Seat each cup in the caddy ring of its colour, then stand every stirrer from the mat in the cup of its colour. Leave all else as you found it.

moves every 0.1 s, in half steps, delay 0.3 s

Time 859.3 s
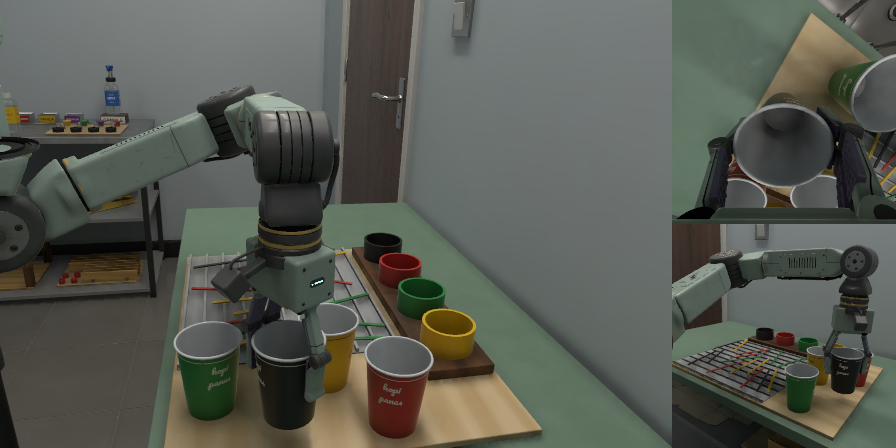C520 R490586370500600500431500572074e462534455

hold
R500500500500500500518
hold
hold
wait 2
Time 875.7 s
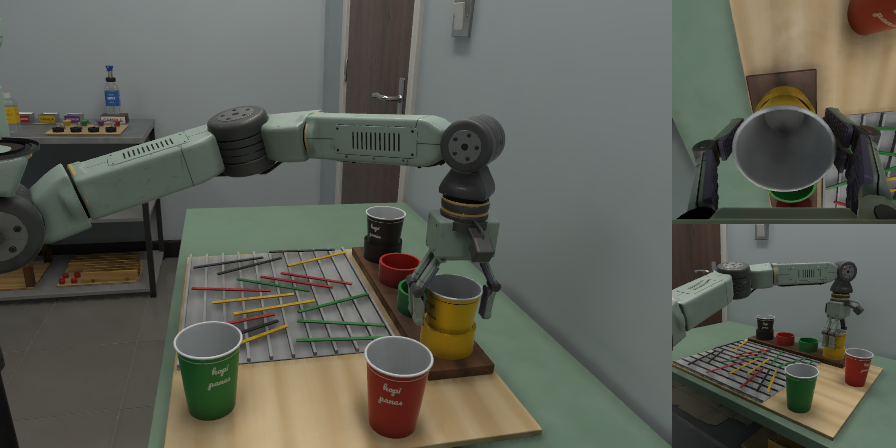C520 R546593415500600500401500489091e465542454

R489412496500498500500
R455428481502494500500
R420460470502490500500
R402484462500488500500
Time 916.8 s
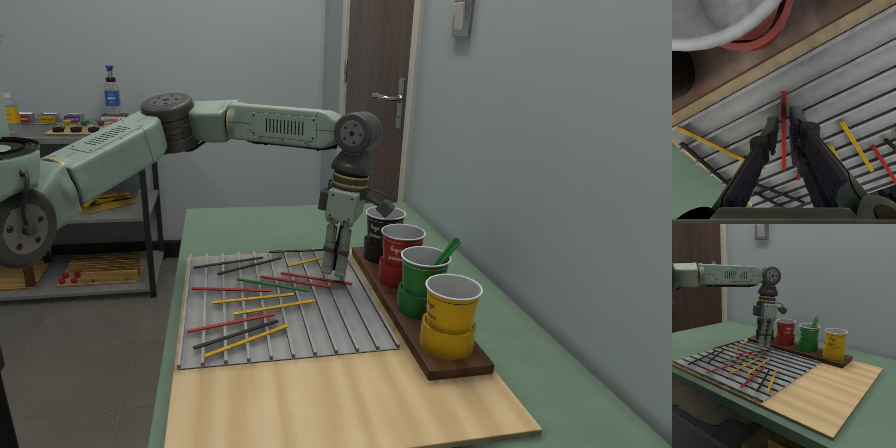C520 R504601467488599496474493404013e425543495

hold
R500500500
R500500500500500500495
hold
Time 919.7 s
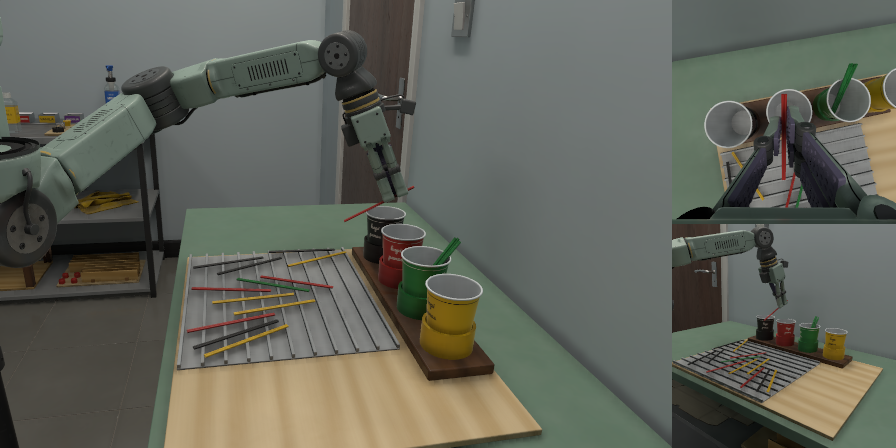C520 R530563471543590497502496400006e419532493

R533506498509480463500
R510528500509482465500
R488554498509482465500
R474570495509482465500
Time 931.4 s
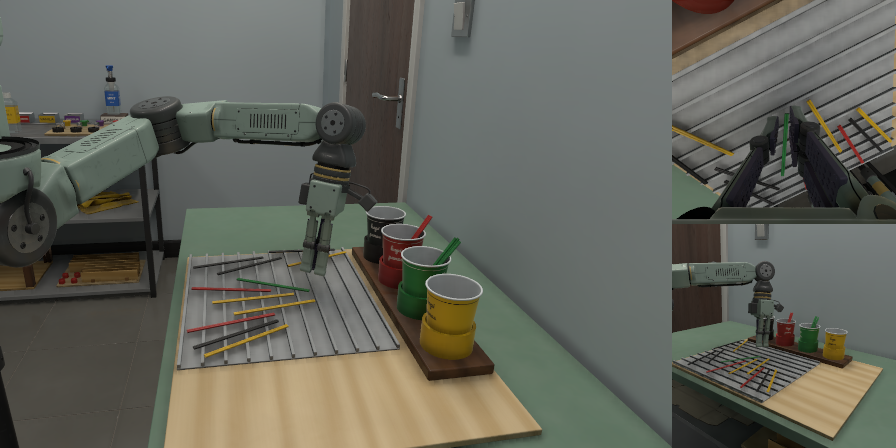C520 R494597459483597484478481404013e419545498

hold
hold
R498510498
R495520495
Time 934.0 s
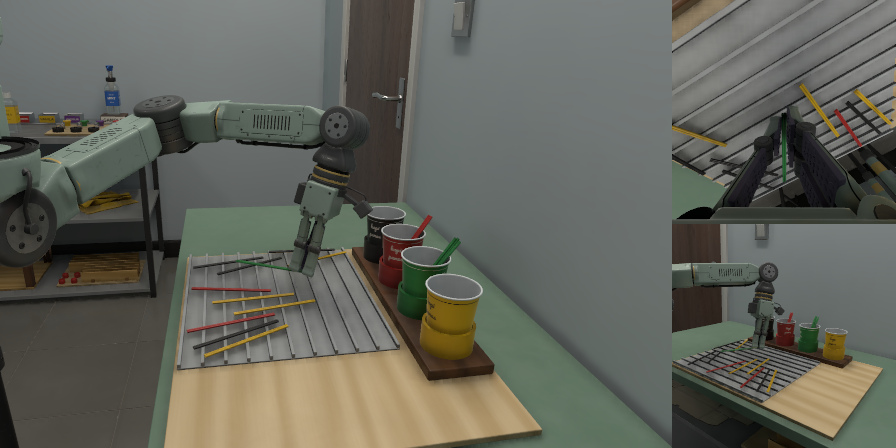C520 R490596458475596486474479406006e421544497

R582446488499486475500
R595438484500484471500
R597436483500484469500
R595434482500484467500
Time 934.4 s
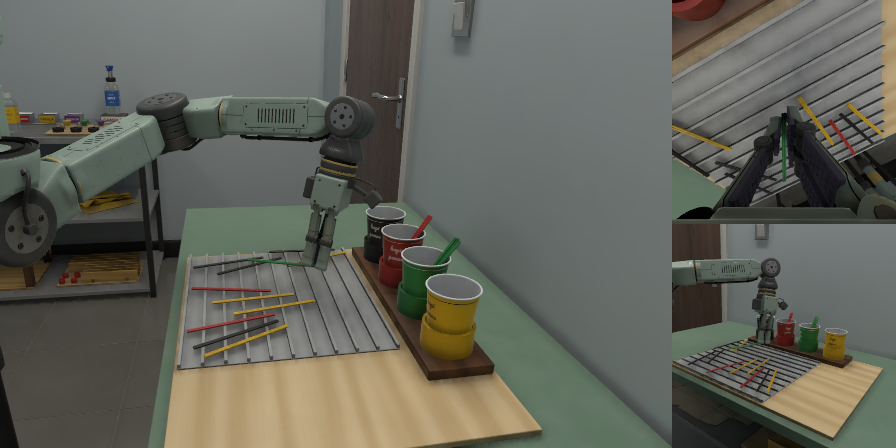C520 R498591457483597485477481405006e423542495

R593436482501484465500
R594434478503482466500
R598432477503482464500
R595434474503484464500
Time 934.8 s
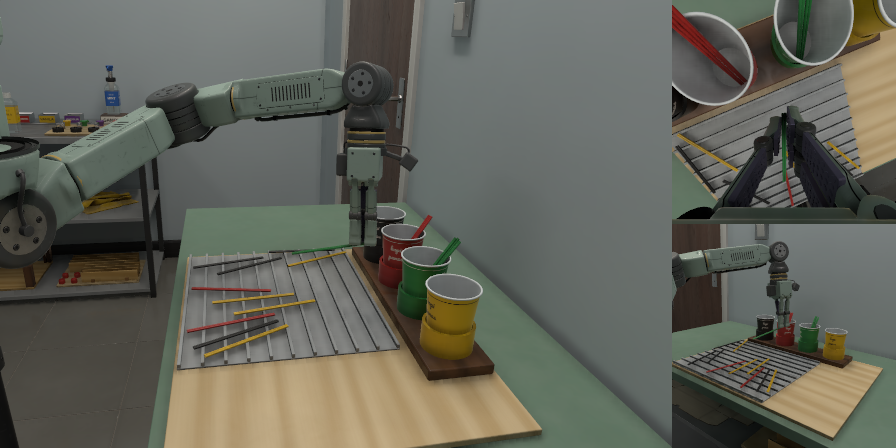C520 R517578453505599484484485402006e430537490

R593434474503484464500e532490472
R589436471505484464500e534500472
R583446472507482463500e527498475
R560474477508482461500
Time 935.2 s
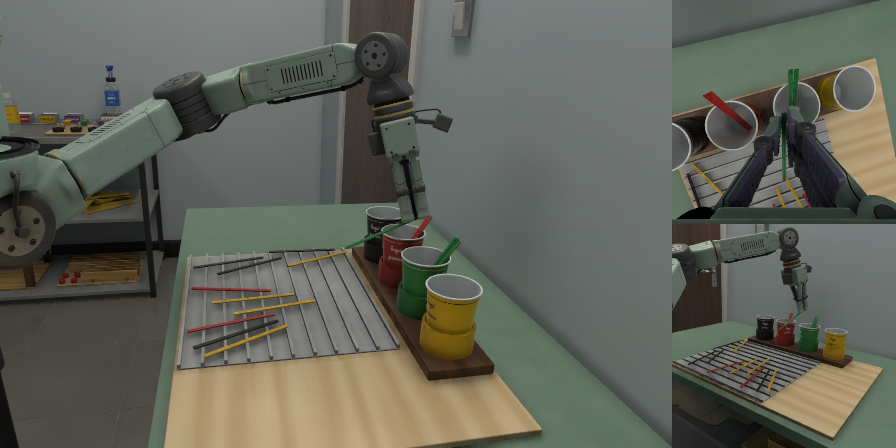C520 R537565448530595487493489401006e436532484

R528506483510484461500e479514524
R493540493509484463500e462538549
R473562495509486463500e450544557
R464572497509486465500
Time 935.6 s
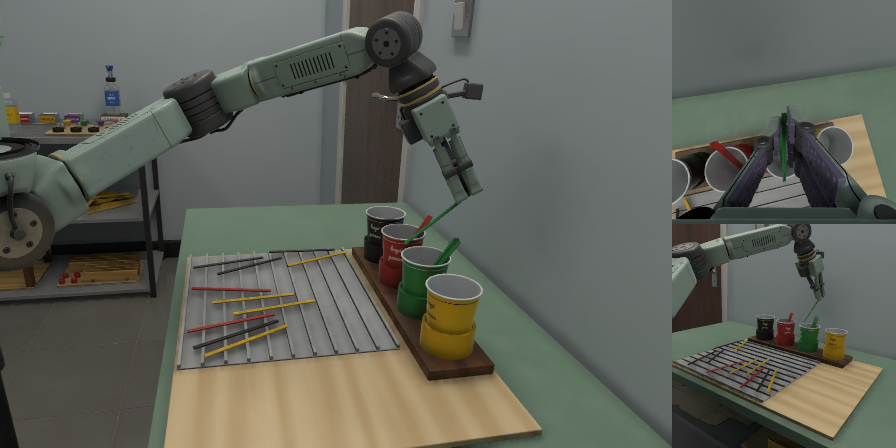C520 R553554443554584496503494400006e442531479

R466568495508490471500
R475556493506494481500
R485546495502496490500
R494526499
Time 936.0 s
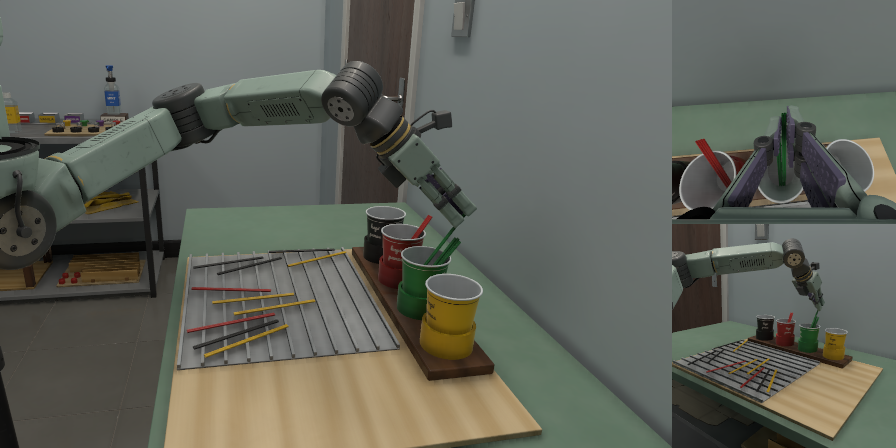C520 R549565442573568509513499401006e433538489

R498510502500500500507
hold
R500500500
hold
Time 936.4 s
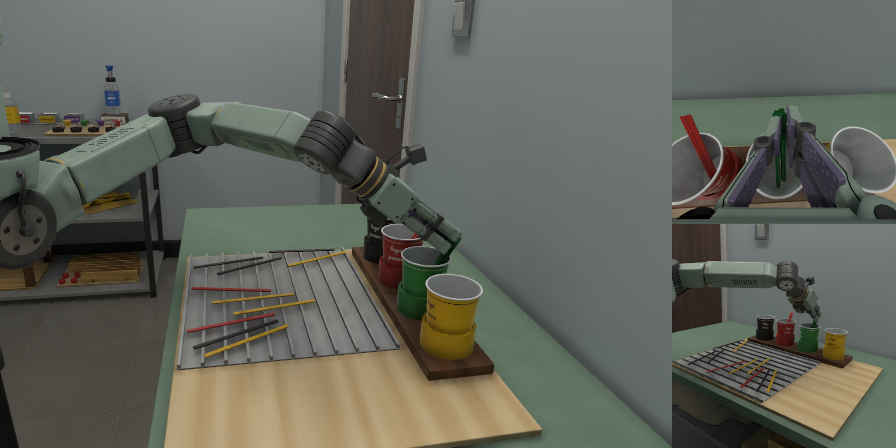C520 R546574441579560513516500401006e430543492

hold
hold
R482496498498498508500
R462494498495496515496
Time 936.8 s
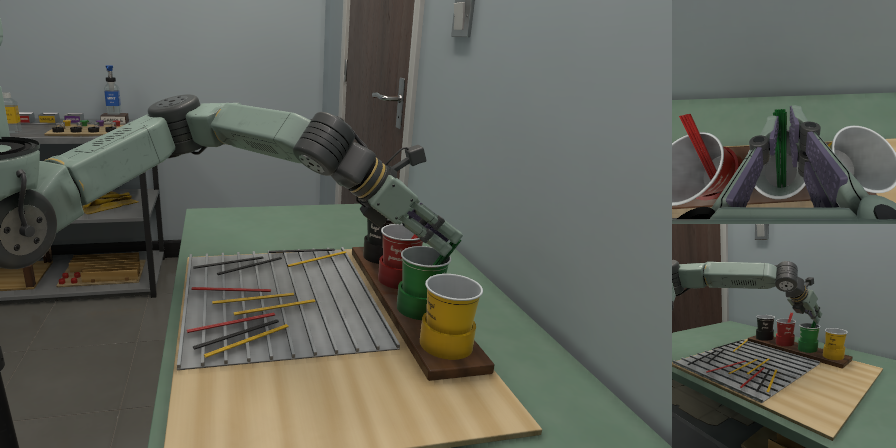C520 R546575441579560512516500401013e429543492

R439490498491494523500
R424494501486492530500
R413504505485492534500
R410514511483492535500
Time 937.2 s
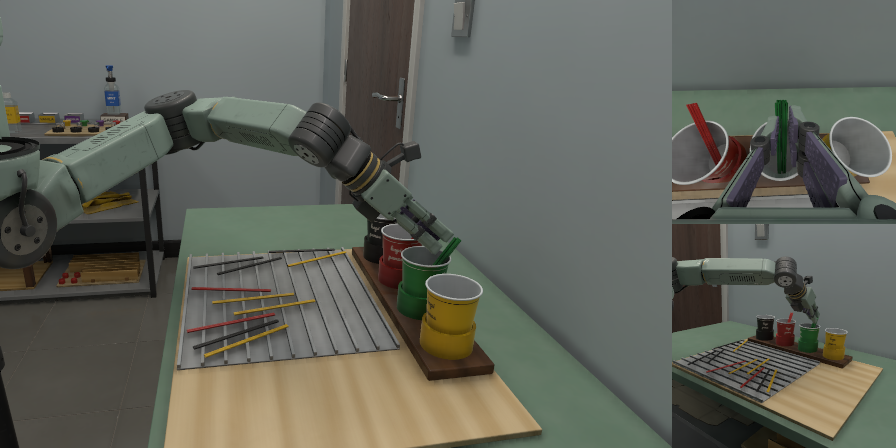C520 R541574441574566512518499402009e428541492

R414524513483494535500
R413530517481494535504
R413536519480494537500
R415536520481496535500
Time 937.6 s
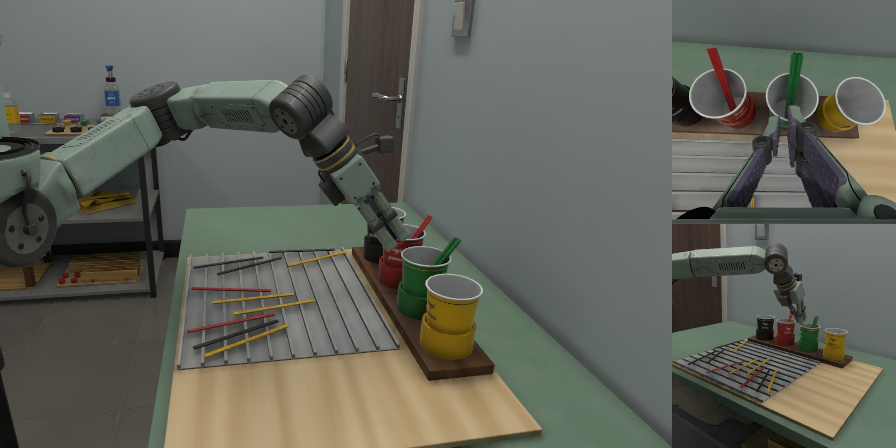C520 R523575442557582508524493403009e421538495

R421544519481496535500
R429552517479496535500
R442566513479496535500
R457572510481498533500
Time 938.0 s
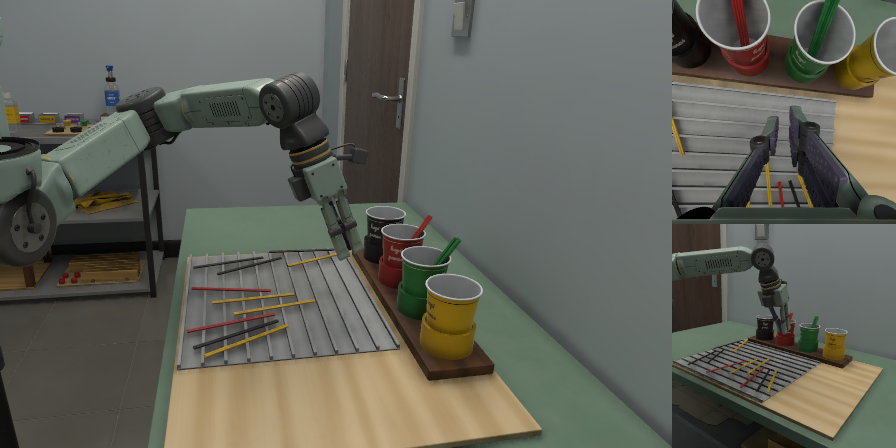C520 R505582446536593498530486406013e413541499

R472564507485498526500
R483548505488498518500
R491526502
R498510502497500504500
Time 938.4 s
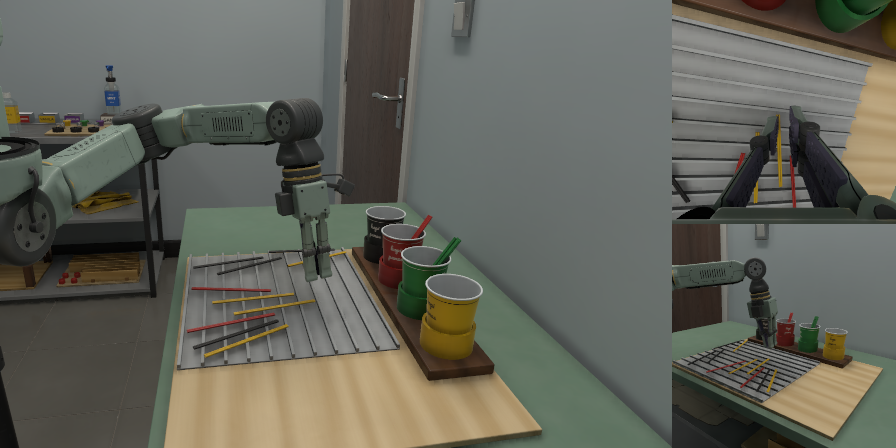C520 R494595448514598485535481408013e409549502

hold
R500500500
R500502498
R501510496
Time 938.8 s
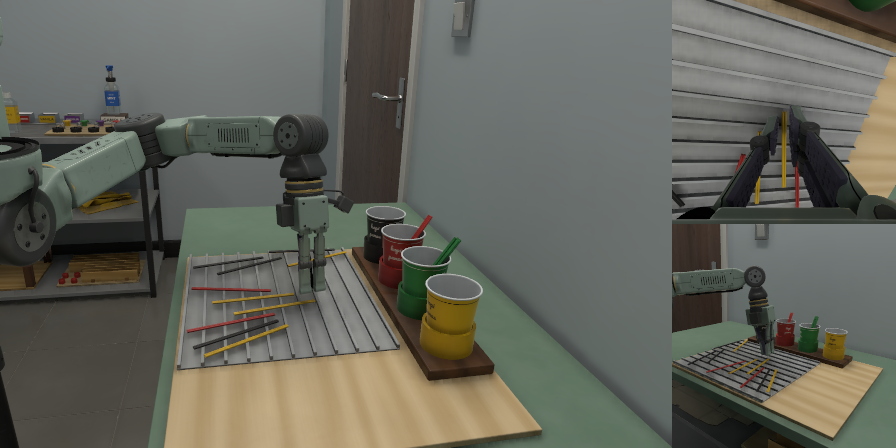C520 R493600449508598481537479410013e409553503

R501520496
R503526495
R503526495
hold
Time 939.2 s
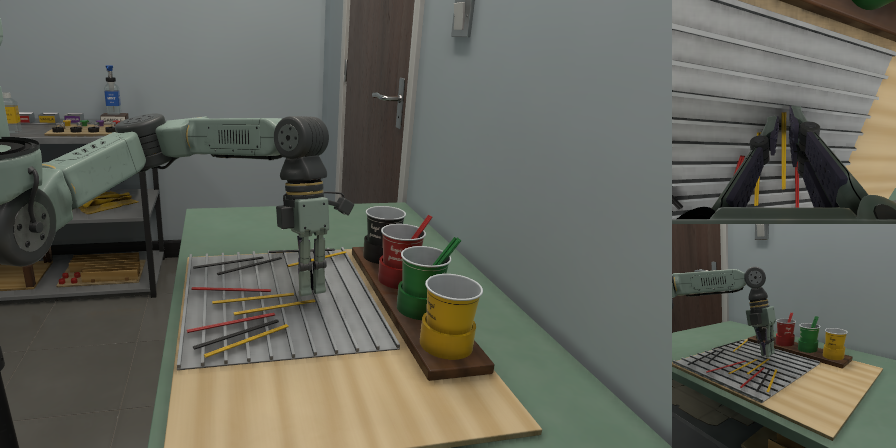C520 R493601448508598481537479410013e409554503

R500504500
hold
R500500500500500500495
hold
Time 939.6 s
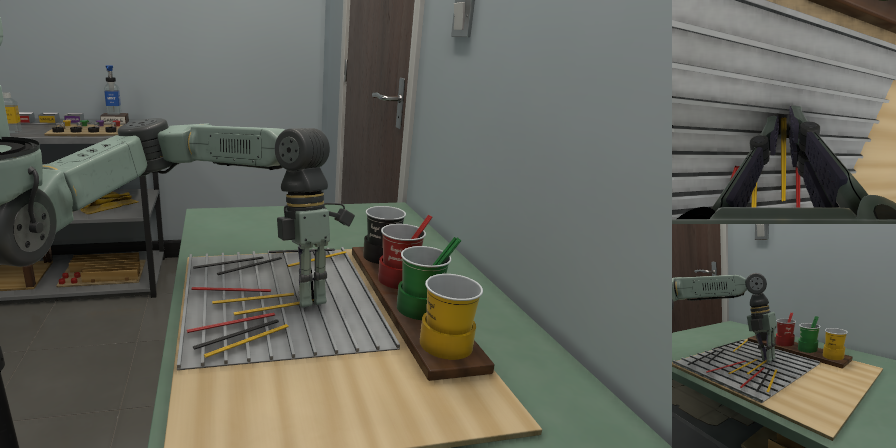C520 R493605447508598481537479410013e410556503

hold
hold
R500490500
R500474500
R500460500
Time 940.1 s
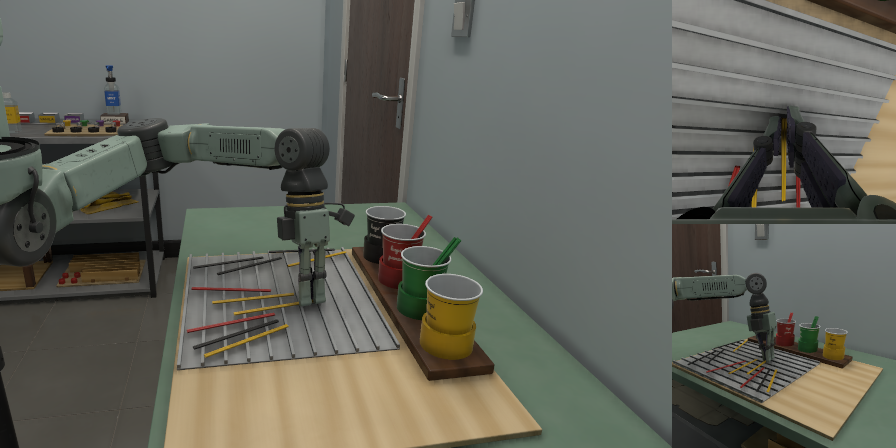C520 R493605447508598481537479410007e410556503

R500456500
R500466500
hold
hold
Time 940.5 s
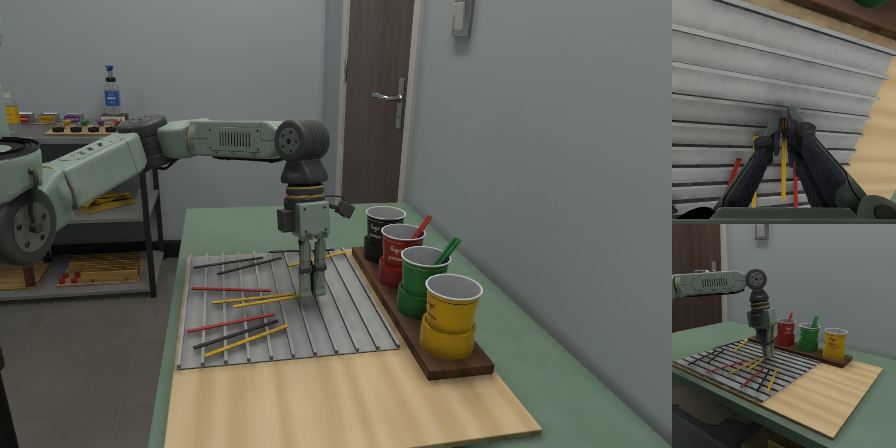C520 R493601447508598481537479410006e410553502

hold
R517488495503500496500
R537474489506502489500
R561458480512504482500
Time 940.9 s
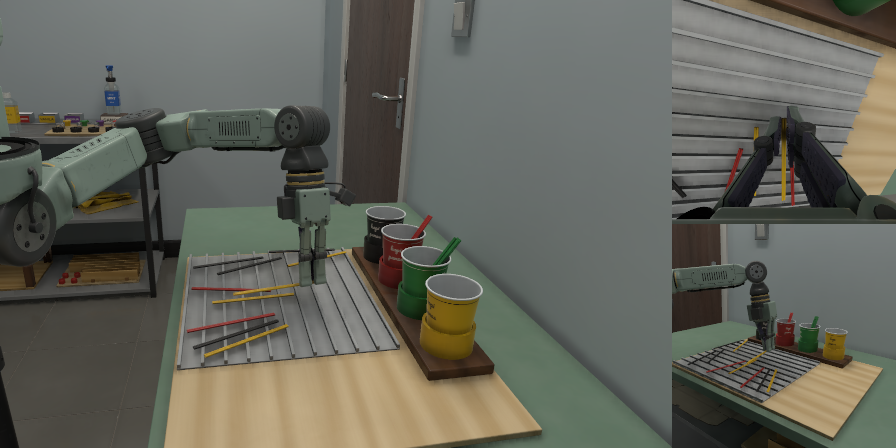C520 R493596447508598481537479410006e410551502

R577446472515506476500
R588436467516506473500
R588436467516506473500
R589436463516506471500
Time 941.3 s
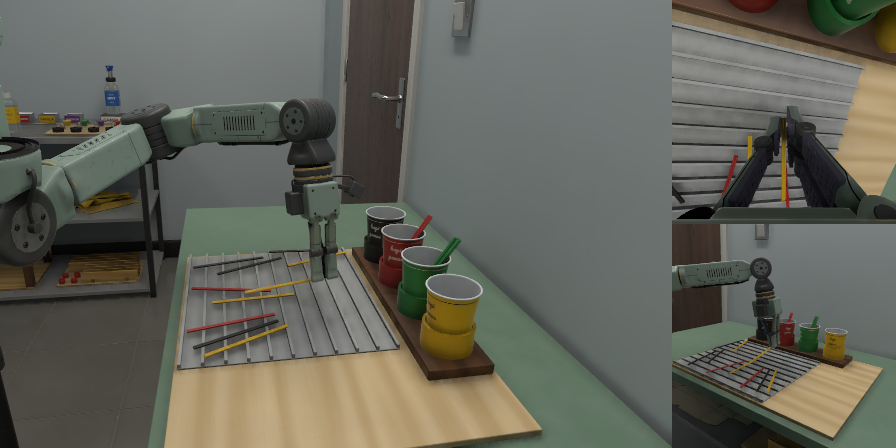C520 R500592445514598485535481408006e415548500

R589436461516508469500
R587434460515508466500
R585434460513508466500
R585436460513508466500
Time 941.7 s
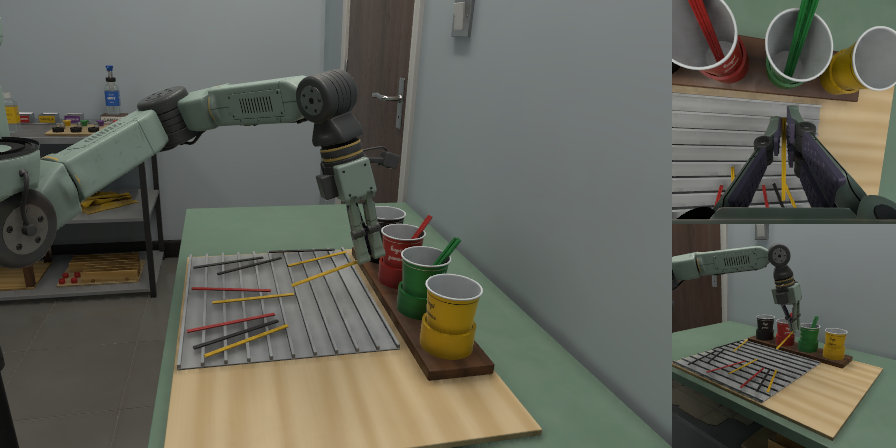C520 R518579438532595495527485405006e426539493

R586434458513510466500e547500467
R586434456513510464500e551518469
R582440457512510462500
R576452458512512462500
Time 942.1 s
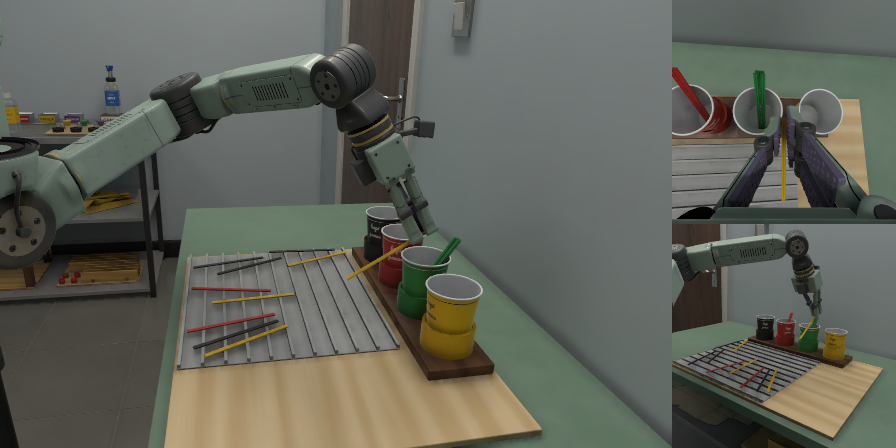C520 R536565430552585501519490402006e435532485

R563472461512512462500
R534524472509510467500
R506570481506510471500
R486594489505510474500
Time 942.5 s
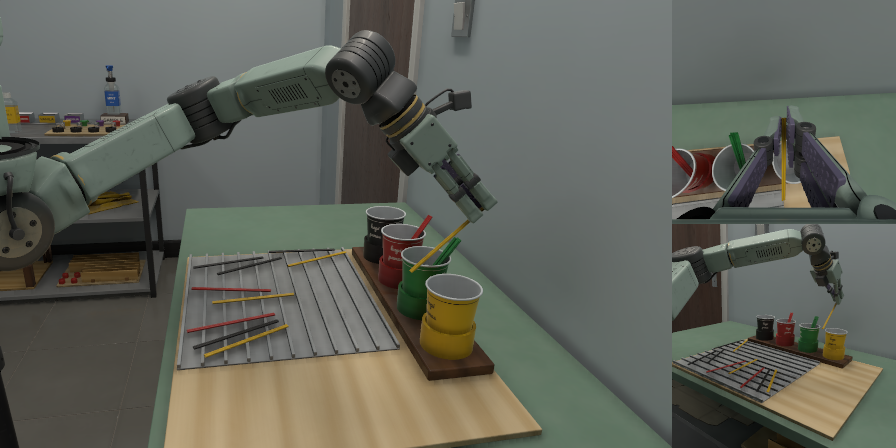C520 R553553421572569503509495401006e444534478

R480588490504508480500
R483570495502504488500e487536522
R488552498501502494500e489516514
R494528499501502496500
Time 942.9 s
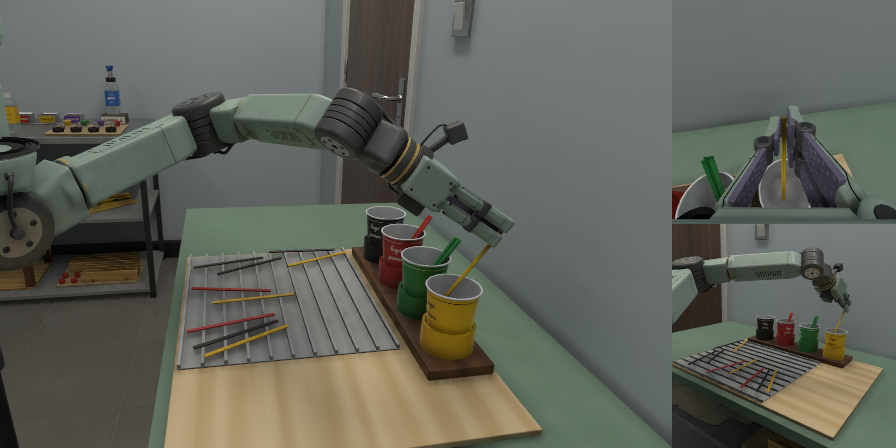C520 R556563416585552501502499400006e444542482

R496510499500502500507
hold
hold
hold
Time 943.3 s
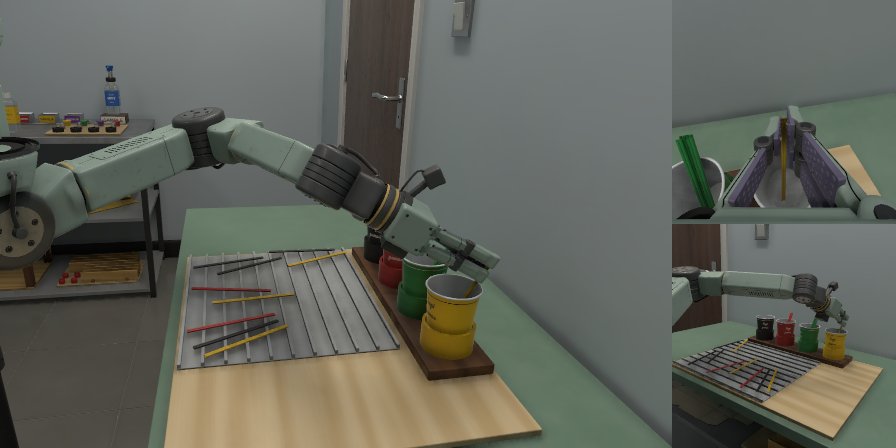C520 R553574415588547499499500400006e442547485

hold
hold
R481498504499498506500
R455496509497496516500
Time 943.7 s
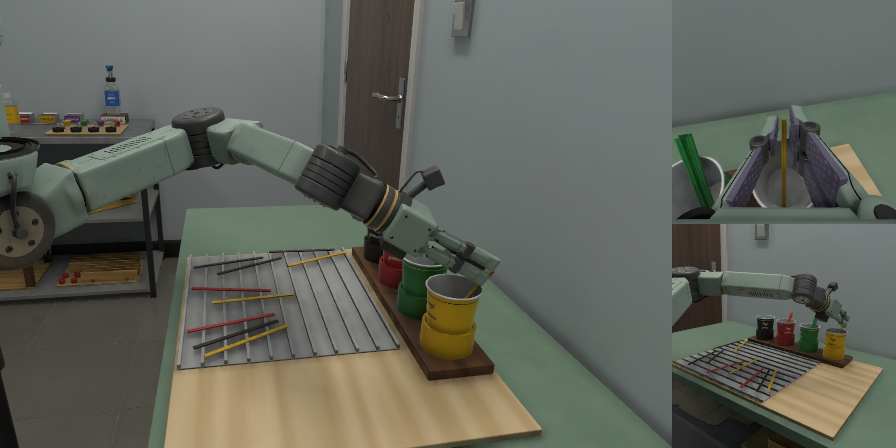C520 R553574415588547499499500400013e441547485

R427492518495492526500
R411496527494492531500
R402504542491492537500
R404514550490492539500
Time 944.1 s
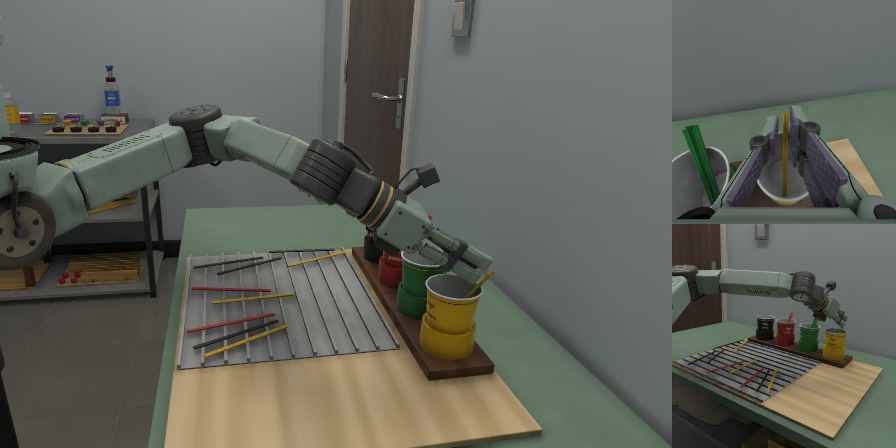C520 R549574416586551500500499400013e439545487

R403520556490490541500
R405522559488492538500
R406522561488492538500
R406524561488494538500
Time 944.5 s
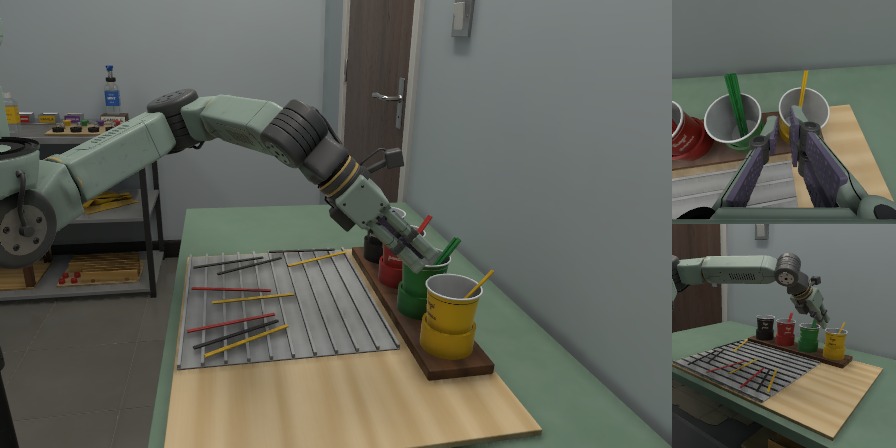C520 R530574424571570501507494400013e428540492

R407524559486494538500
R404526562486494540500
R406530561484494540500
R413540556484496538500
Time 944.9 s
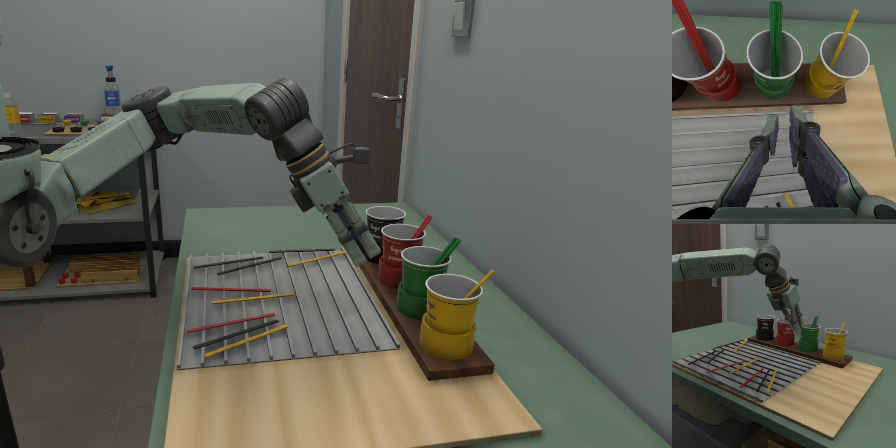C520 R511579436551586498515489402013e415541498

R429560547484496538500
R448574535485496536500
R467570524488498530500
R479554512490500520500
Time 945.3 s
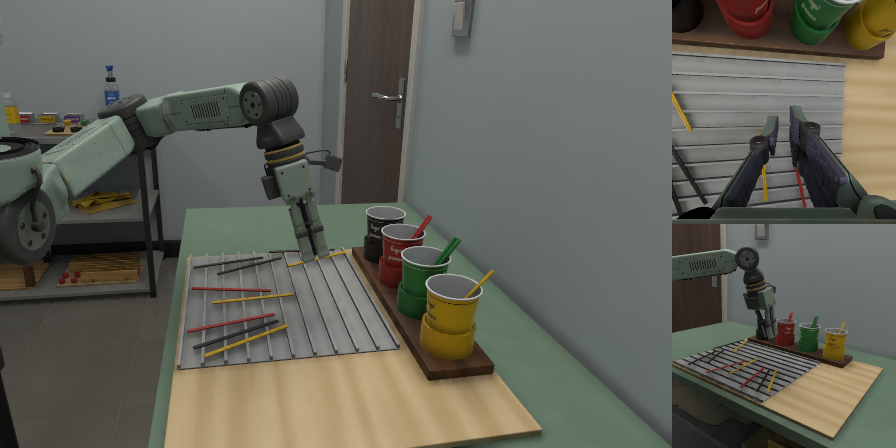C520 R492585449527596489522483404013e401546503

R491530504
R498512502
hold
hold
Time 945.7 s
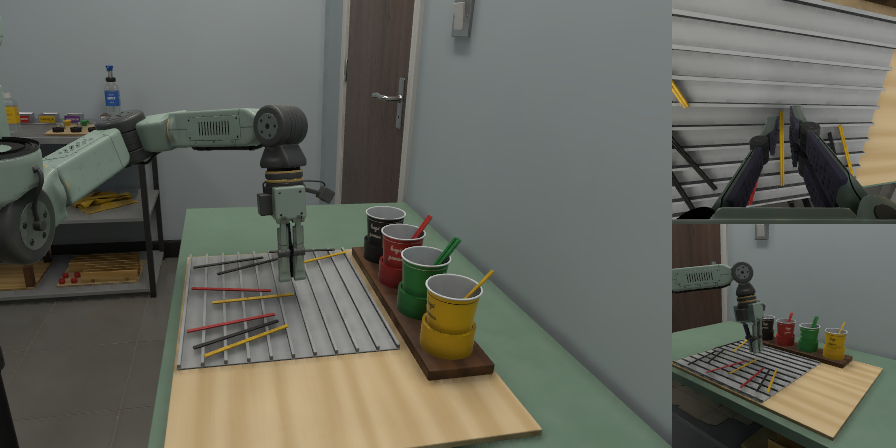C520 R484598454507598481527479406013e399553505

R500510498
R501520496
R501526494
R501524494
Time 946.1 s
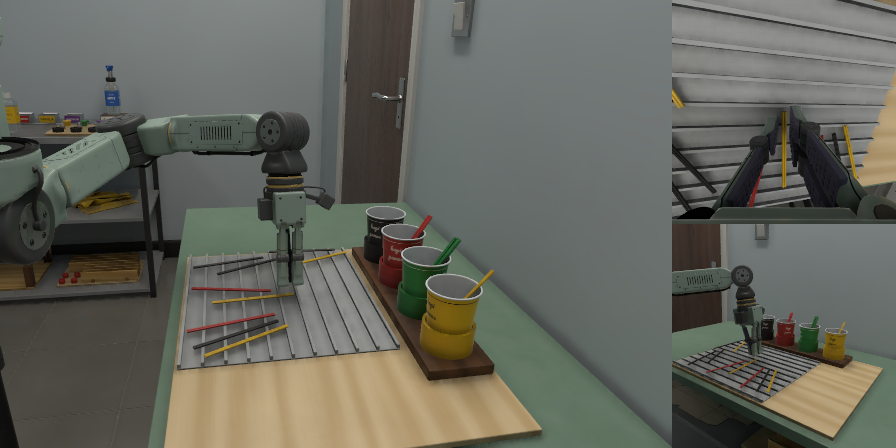C520 R484600454506598480527479406013e399554505

R501516496
hold
hold
R500500500500498500495
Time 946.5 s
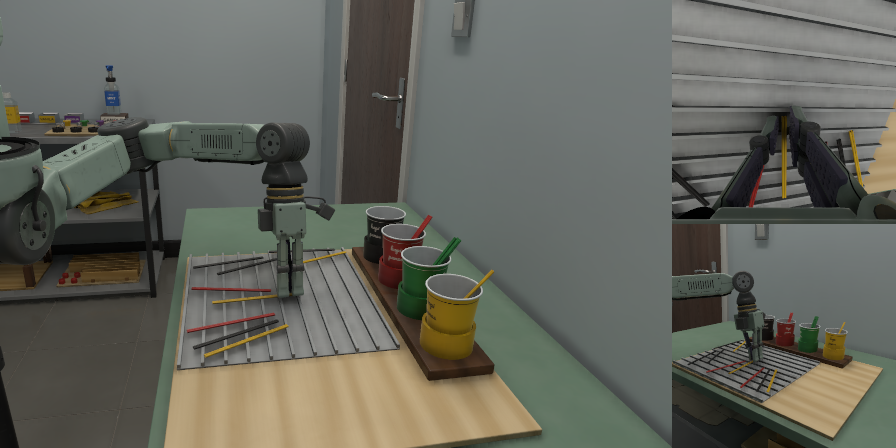C520 R484605453506598480527479406013e400556505

hold
hold
hold
R500496500
R500480500
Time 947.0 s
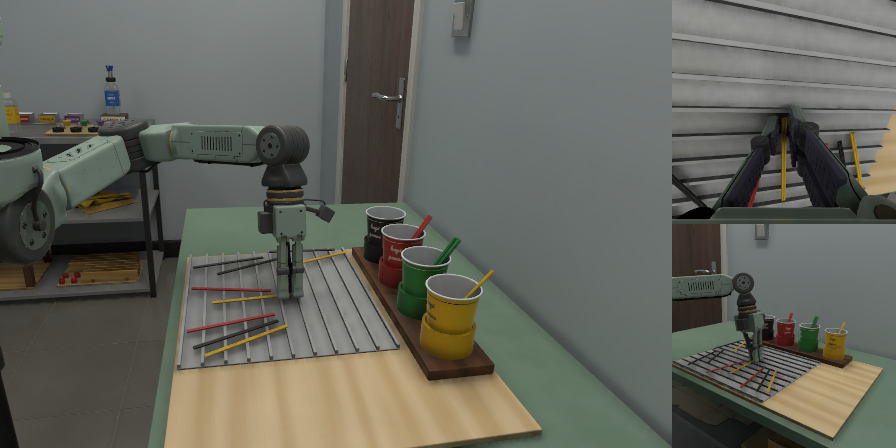C520 R484605453506598480528479406009e400557505

R500464500
R500458500
R500462500
R500476500
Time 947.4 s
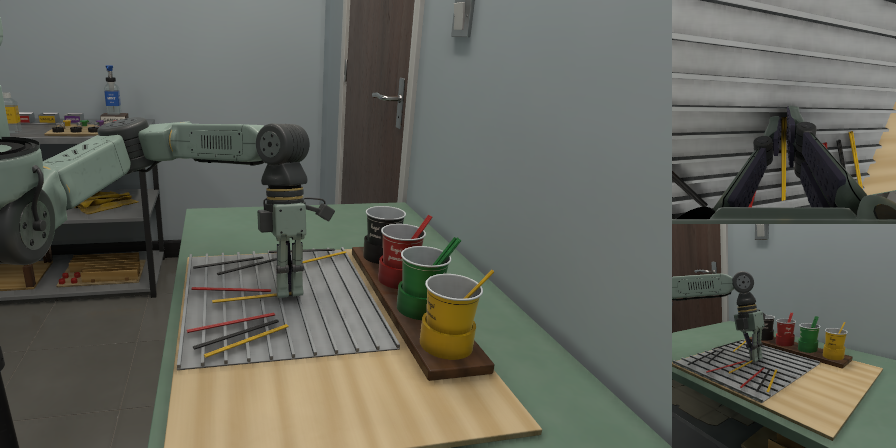C520 R484604453506598480528479406007e400556505

hold
hold
R500500500
R504498499
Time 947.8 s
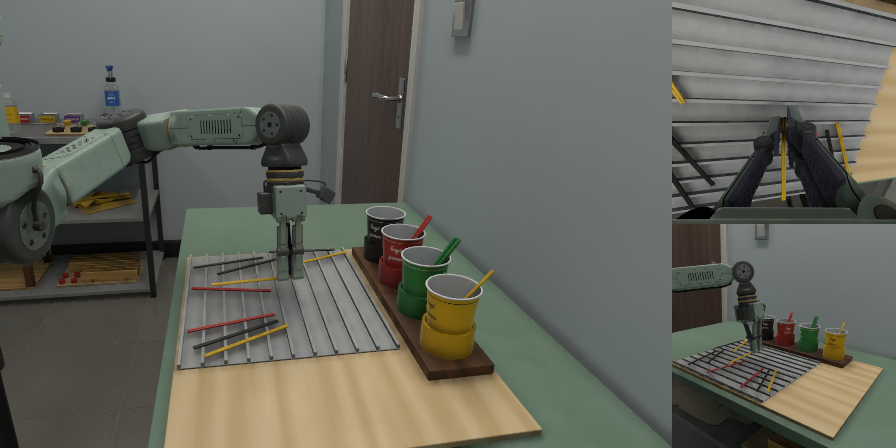C520 R484596453506598480528479406007e400552504

R520488494503502496500
R540478485506502491500
R564464476507502485500
R582452467510500480500
R593446463511500478500
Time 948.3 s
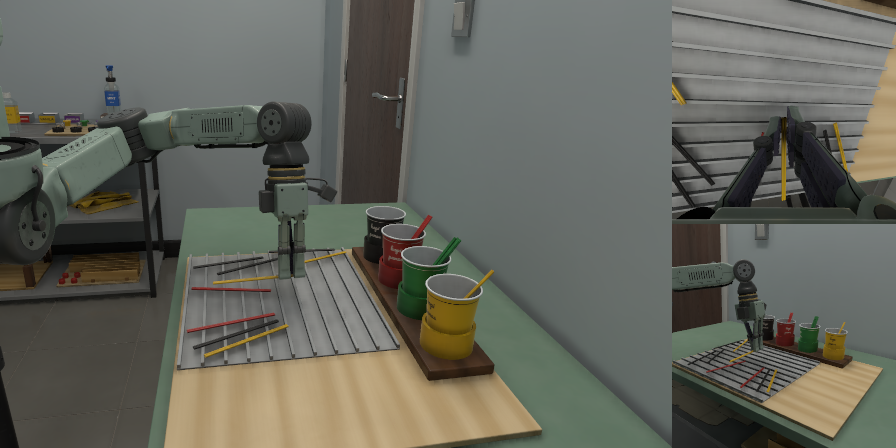C520 R485596452507598481528479406007e401551504

R595444462511502476500
R596444460511504476500
R594444459511502474500
R594444458509502473500
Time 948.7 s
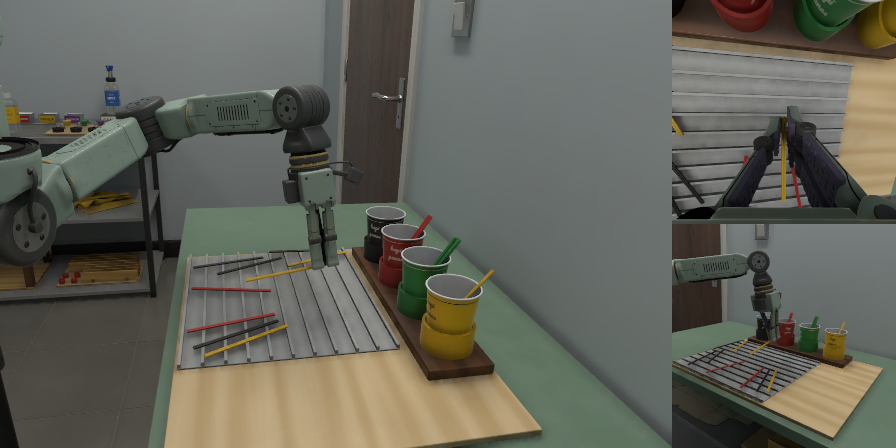C520 R501586446519597487525482405007e413545500

R594444458509504473500
R594444458510504471500
R594444456510504471500
R594444456510504471500e554486456
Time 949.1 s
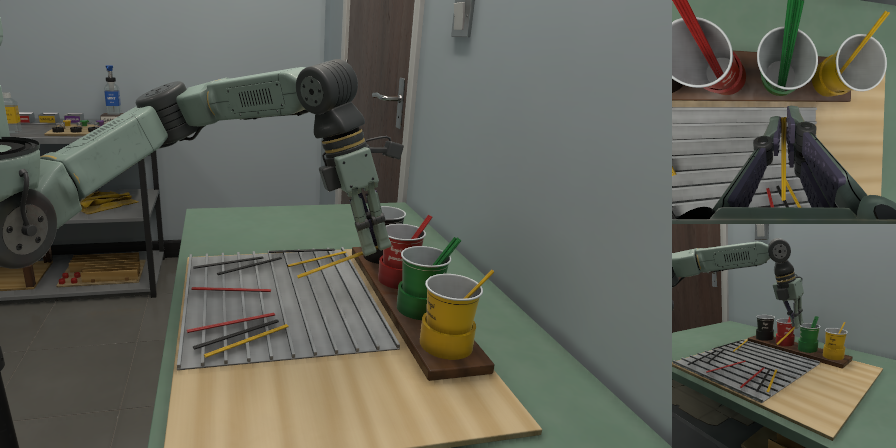C520 R520575438535593493520486403007e426537492

R593444453510504471500e562510455
R593446453510504469500e560512455
R591450453508504469500
R570472457509506465500
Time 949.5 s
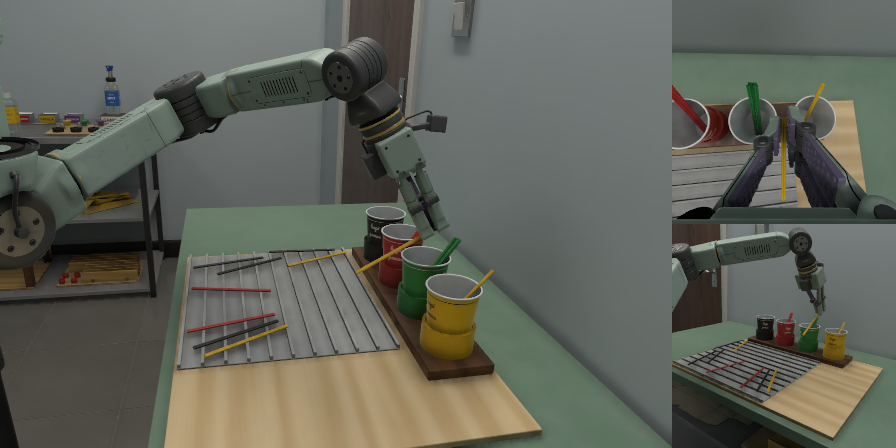C520 R540563429552586498514489402007e438532482

R544500464510506461500
R509536473510508459500
R481562482510510461500
R464574487507510465500
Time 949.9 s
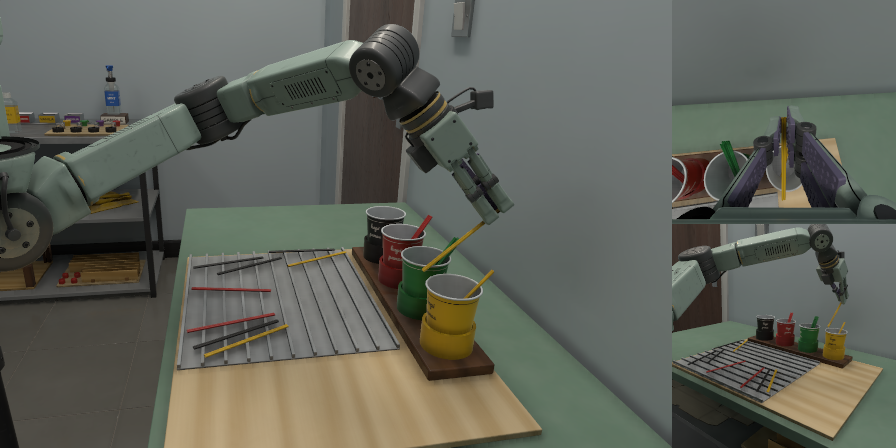C520 R557554419569573501509493401007e448533474

R462572488506508469500
R471560492504506478500e480538529
R484544497502504488500e489520514
R494526499e495508507
